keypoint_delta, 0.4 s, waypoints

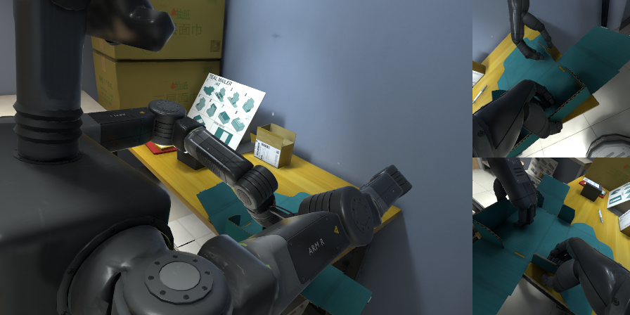R 296 522 620, -10 96 -27, -77 10 63, 29, tips 15 25 124, 21 69 125, 4 69 125, -12 70 122, -28 72 109. L 130 529 557, -15 98 -14, -74 -21 -64, 36, tips 15 -15 124, 21 -65 124, 4 -68 124, -13 -64 122, -28 -66 110. Base. Camera 549, 4 43 90, 100 -10 0

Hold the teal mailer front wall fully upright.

R500500500493501506507499494t500505500i500496500m500495500r500495500l500495500 L499508499492496495499500501t500503500i500499501m500500501r500501500l500502500 B500500500
